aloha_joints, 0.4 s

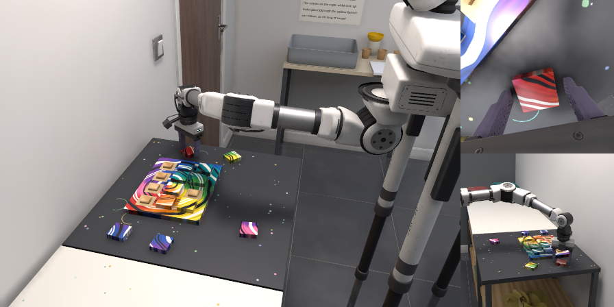R joints -12 96 109 69 76 75 -113, 829 -219 18, -1 -1 -100, 86 -52 0, 70. Torso joints 639. Base. Camera 438 934 749, 17 -83 -52, -98 -22 3
[-0.217, 1.682, 1.901, 1.210, 1.335, 1.304, -1.968, 0.63, 0.639, 0.000, 0.000, 0.000]

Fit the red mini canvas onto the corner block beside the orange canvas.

[-0.217, 1.681, 1.902, 1.210, 1.335, 1.302, -1.968, 0.42, 0.639, 0.000, 0.000, 0.000]
